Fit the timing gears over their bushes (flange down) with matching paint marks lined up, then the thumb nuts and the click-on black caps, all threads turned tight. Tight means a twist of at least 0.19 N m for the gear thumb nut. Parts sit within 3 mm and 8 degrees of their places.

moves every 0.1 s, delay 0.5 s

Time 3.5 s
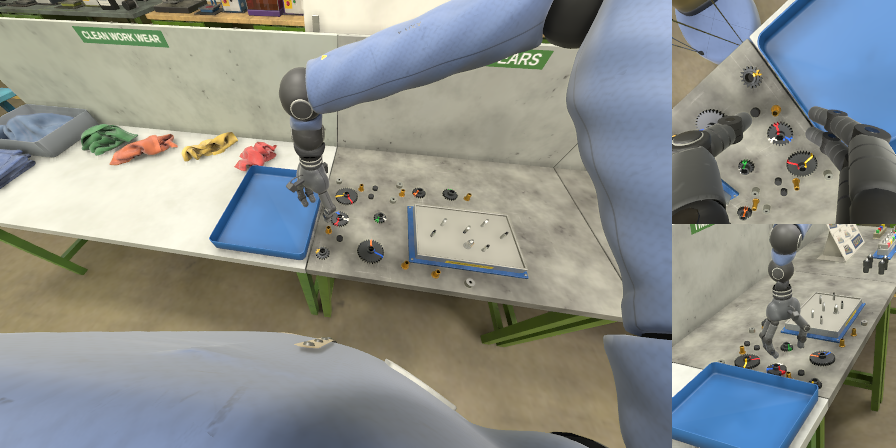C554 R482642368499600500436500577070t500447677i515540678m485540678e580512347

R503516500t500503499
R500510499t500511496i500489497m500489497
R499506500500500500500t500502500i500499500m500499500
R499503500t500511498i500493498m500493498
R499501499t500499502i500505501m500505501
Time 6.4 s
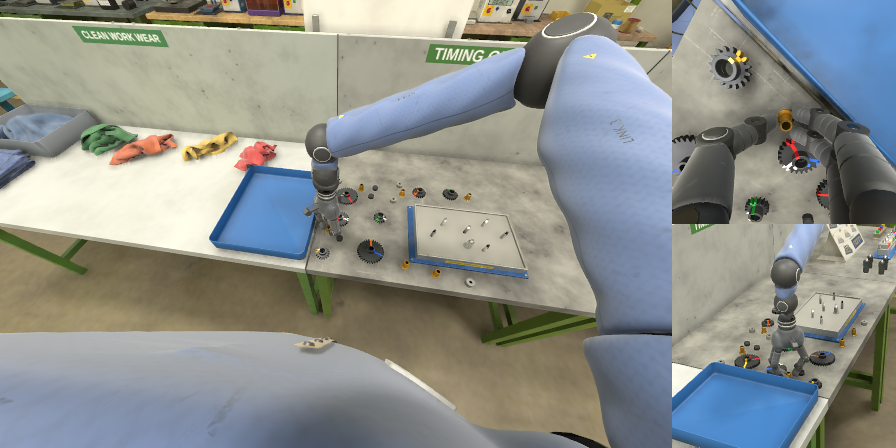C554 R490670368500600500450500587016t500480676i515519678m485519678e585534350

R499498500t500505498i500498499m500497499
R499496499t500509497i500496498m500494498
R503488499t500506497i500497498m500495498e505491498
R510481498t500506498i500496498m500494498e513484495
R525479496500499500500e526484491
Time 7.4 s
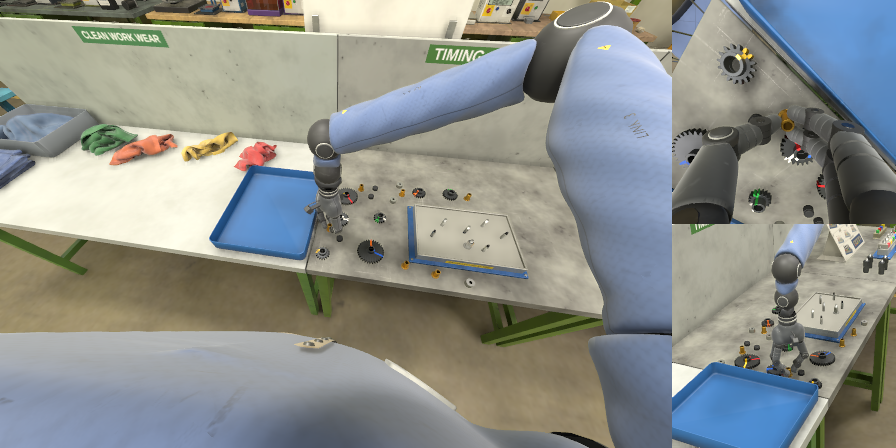C554 R493666368499600501450499587006t500486676i515513677m485514678e588530349

R557490493500489499500t500508497i500494498e548485471
R557489493500489499500e546486469
R558490493499488499500e545488467
R557489493499488500500i500495498e542489465
R557489493500489500500e540489463
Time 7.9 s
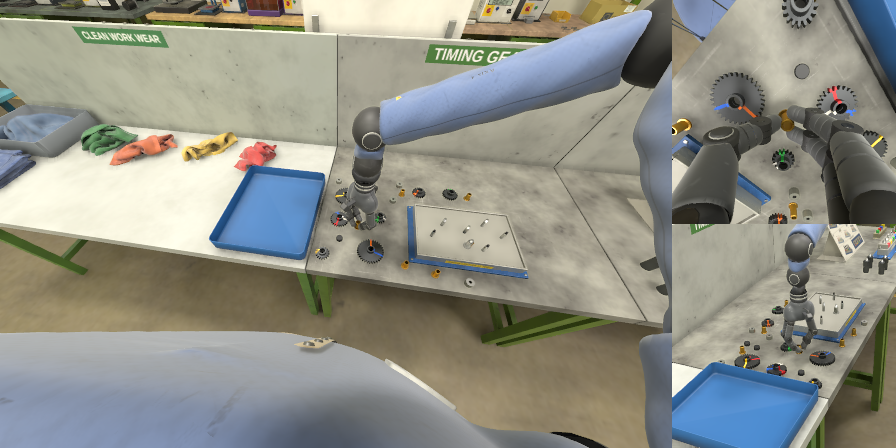C554 R521658365499600501438499578005t500486676i515513677m485514678e613521338

R556489494500489499500e538490463
R553491494500491499500e535494464
R547494494500494499500e529496468
R533498495499497499500e519500479
R520502497e511503489
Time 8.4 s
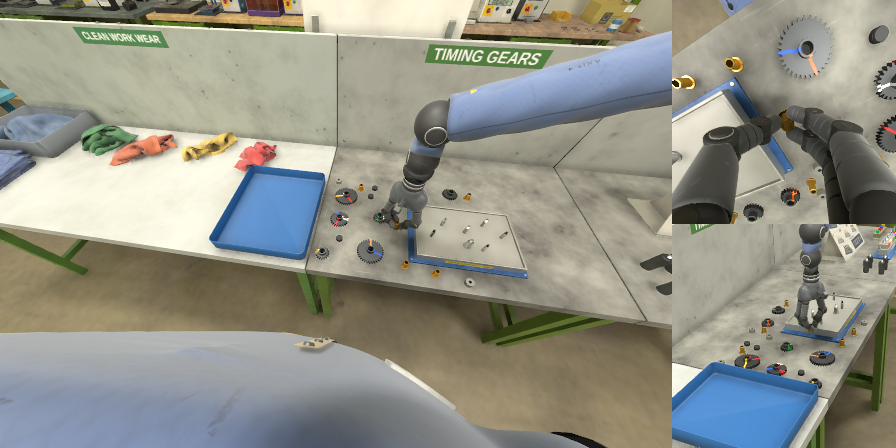C554 R553653362499600500422499562005t500486676i515512677m485514678e639513320

R508503499
R501501500
R499500500
hold
hold
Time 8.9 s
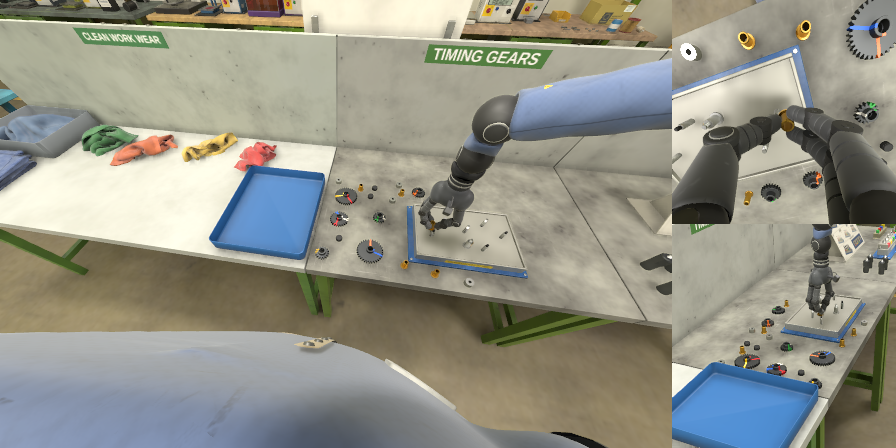C554 R580650359499600501414499551005t500486676i515512677m485514678e655509302

hold
R499500499501500501500
R500502499502500502500
R501503499503500502500
R501503500503500502500
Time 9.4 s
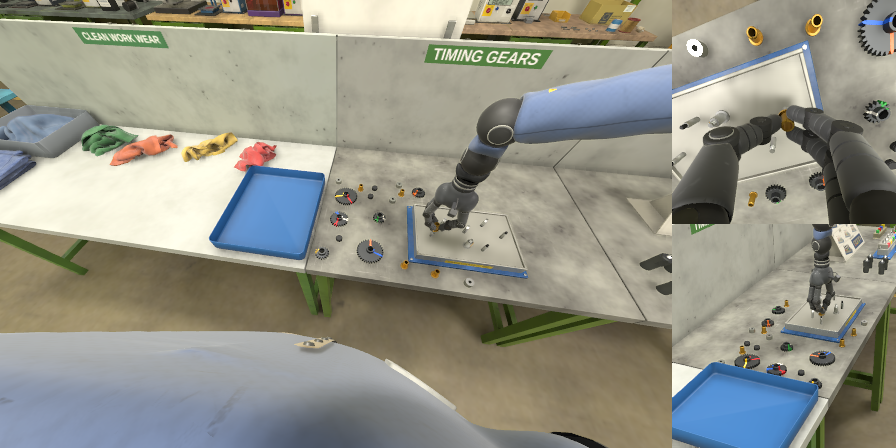C554 R583651359500600500414500551005t500486676i515512677m485514678e657510301

R500504499
R499506499
R499508500
R499510500
R499511499
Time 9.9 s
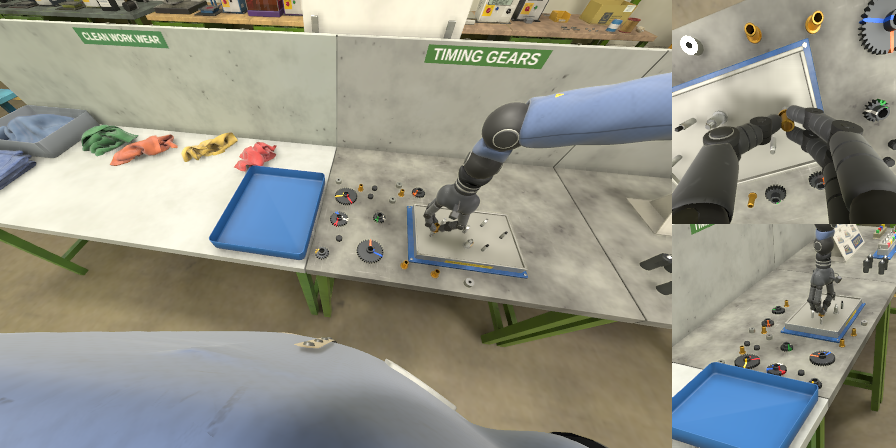C554 R584653359497600503414496551005t500486676i515512677m485514678e659511299

R499511499e500507503
R499509499
R498507500
R498505500
R499502499
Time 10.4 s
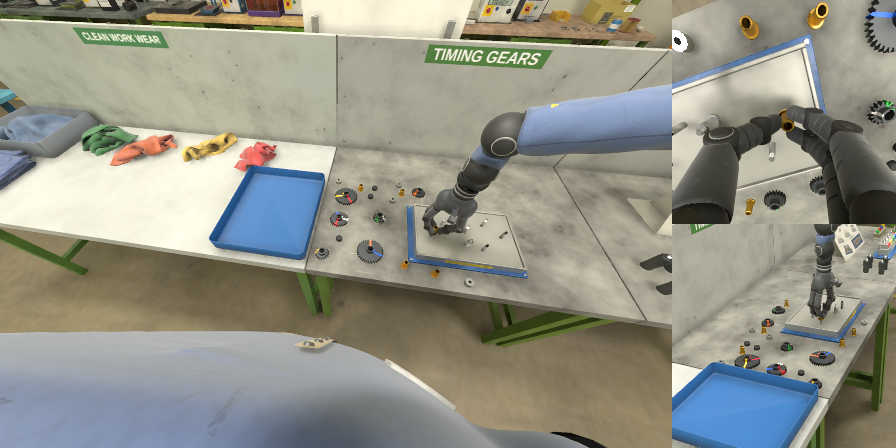C554 R584658359496600504414495551005t500486676i515512677m485514678e661515299

R499500499
hold
hold
Rt500506498i500497499m500494498
Rt500502499i500499499m500498499
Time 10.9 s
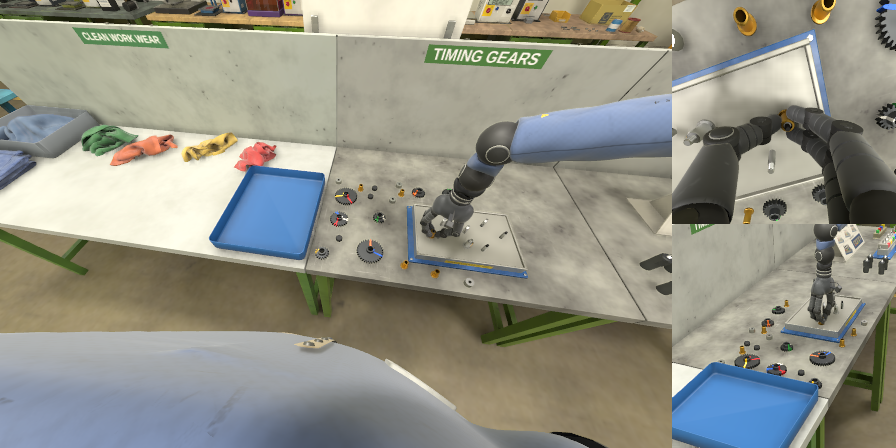C554 R584662359496600504414495551005t500486676i515512677m485514678e660518300

Rt500499500i500501500m500501500
Rt500498500i500502500m500502500
Rt500497500i500503500m500503500
R499498500t500496500i500505500m500504500
Rt500490500i500512500m500511500
Ri500510500m500508500
Rt500493500i500506501
Ri500502501
R499497499
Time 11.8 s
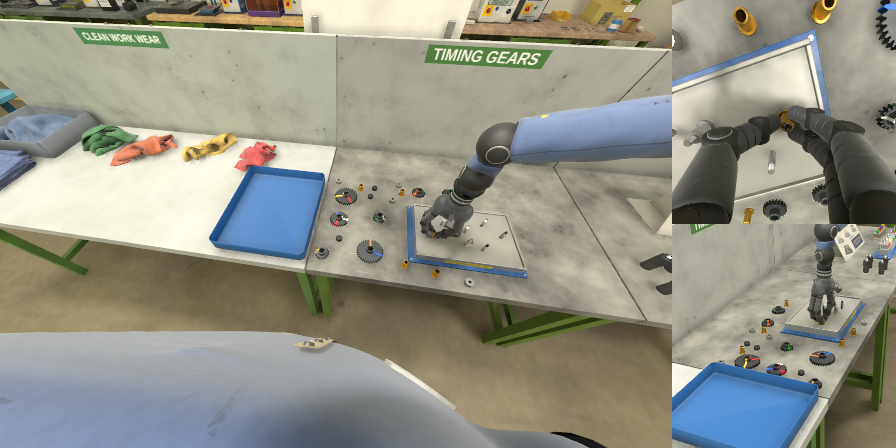C554 R584663359496600504414495551009t500484676i515514677m485517678e660518300

R499489499
R498480496500498500500
R497472484500492499500
R496470469499484499500e506478482
R495486455499476498500e511493482
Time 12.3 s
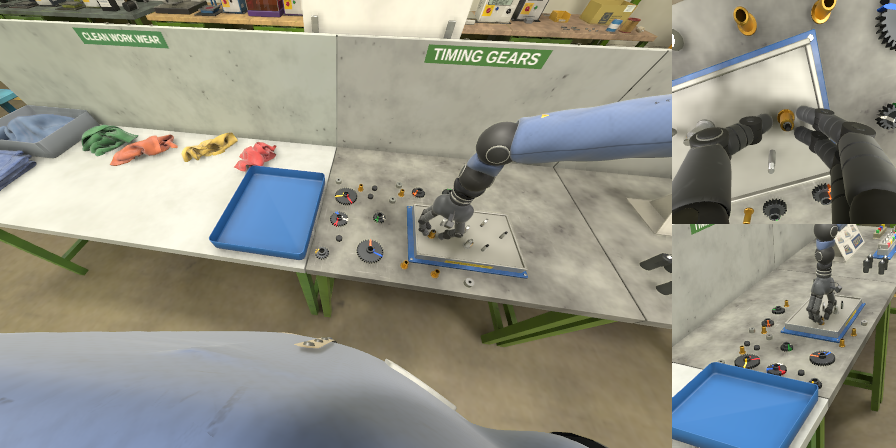C554 R584662359496600504414495551030t500473676i515525678m485525678e660518300

R495507445499470498500e516517484
R495521446498470498500e517528489
R496525454498474498500e515537493
R496523471498484498500e511535498
R497519485499494499500e504524501
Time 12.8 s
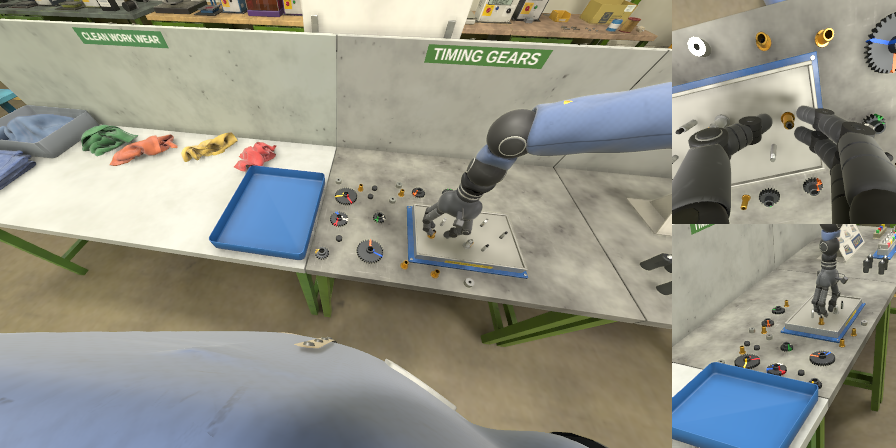C554 R583652352497600503408495539030t500473676i515525678m485526678e662510294

R498511495
R498505498500500500500
hold
R499500499
hold
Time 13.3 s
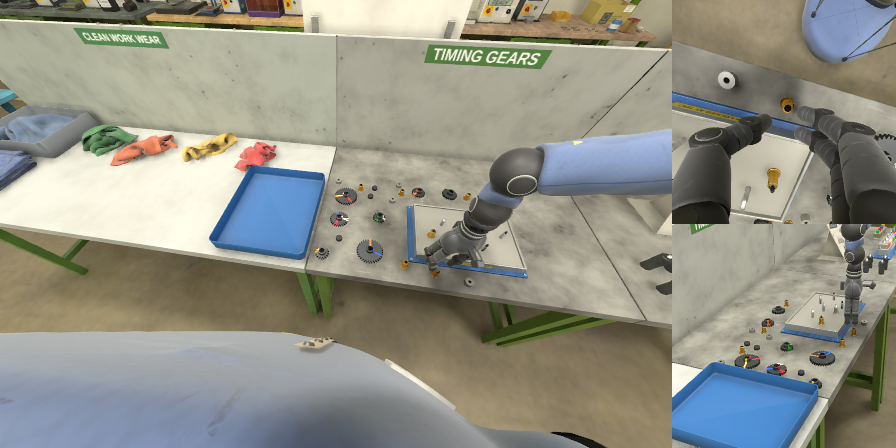C554 R581661328499600501400499493030t500473676i515525678m485526678e669524290

hold
R499499500
hold
hold
R499503499
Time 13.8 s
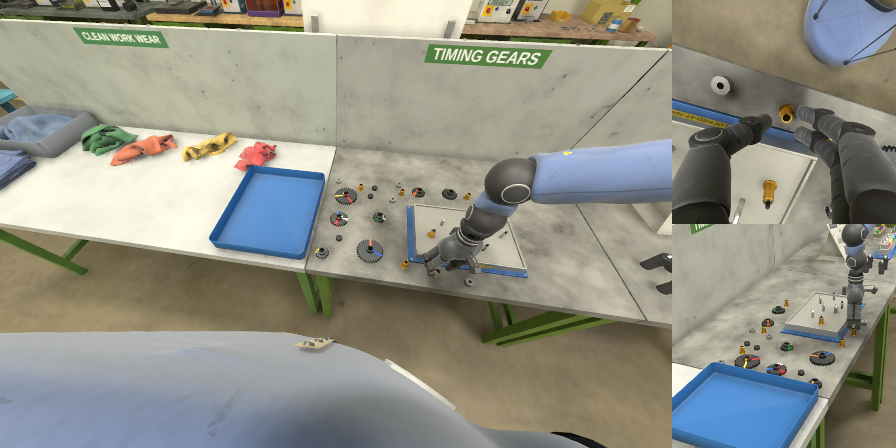C554 R581665327500600501400500492030t500473676i515525678m485526678e669527291

R498507499t500503500i500496500m500496500
R498509500t500504500i500495500
R499509500i500495500m500495500
R499508499t500504500i500495500m500495500
R498505499t500504500i500495500m500495500
Rt500504500i500495500m500495500
Rt500504500i500495500m500495500
